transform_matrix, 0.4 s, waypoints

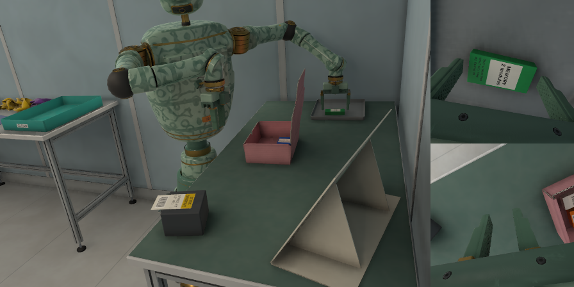R 424 -102 191, 0 -1 -100, -44 90 -1, 30. L 271 628 36, 0 -1 -100, 74 67 -1, 103. Base. Camera 1440 -661 595, -82 43 -38, 50 86 -12
right matrix: -0.900 -0.435 0.002 0.424 -0.435 0.900 -0.013 -0.102 0.004 -0.013 -1.000 0.191; gripper: 0.030
left matrix: -0.673 0.739 -0.002 0.271 0.739 0.673 -0.006 0.628 -0.002 -0.006 -1.000 0.036; gripper: 0.103
base: 0.000 0.000 0.000

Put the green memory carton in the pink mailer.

right matrix: -0.900 -0.435 0.002 0.424 -0.435 0.900 -0.013 -0.102 0.004 -0.012 -1.000 0.191
left matrix: -0.674 0.738 -0.004 0.270 0.738 0.674 -0.007 0.628 -0.003 -0.007 -1.000 0.022
base: 0.000 0.000 0.001
